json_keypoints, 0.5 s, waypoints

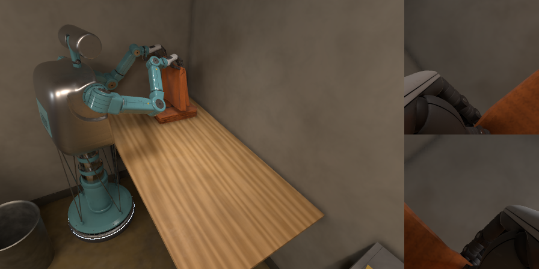R 670 -38 1229, 73 0 -69, 69 0 73, 2, tips 11 32 124, 21 47 125, 4 52 128. L 699 167 1227, 72 -10 -69, -68 10 -72, 1, tips 19 -34 125, 22 -51 126, 5 -48 126. Base. Camera -279 -1209 1788, 59 55 -59, 73 -67 10
{"right": {"points": [583.0, -37.1, 1311.2, 662.8, -37.6, 1220.9, 677.9, -37.7, 1237.0], "thumb": [11.2, 32.4, 124.5], "index": [21.2, 47.3, 124.7], "middle": [3.5, 51.5, 127.6]}, "left": {"points": [612.5, 179.3, 1310.0, 691.5, 168.2, 1219.8, 705.7, 166.2, 1234.9], "thumb": [18.7, -33.9, 125.2], "index": [21.6, -51.1, 125.9], "middle": [4.8, -48.4, 126.5]}, "base": [0.0, 0.0, 0.000]}

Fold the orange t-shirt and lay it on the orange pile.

{"right": {"points": [557.6, -2.6, 1315.0, 635.2, -2.0, 1223.0, 649.4, -1.9, 1237.1], "thumb": [20.2, 72.2, 105.1], "index": [17.0, 22.5, 111.1], "middle": [5.2, 35.2, 117.6]}, "left": {"points": [594.9, 207.8, 1314.3, 672.4, 203.3, 1222.2, 686.5, 202.5, 1236.4], "thumb": [19.8, -74.3, 105.0], "index": [17.4, -23.1, 110.9], "middle": [5.1, -34.0, 117.6]}, "base": [-0.1, -1.0, 0.001]}
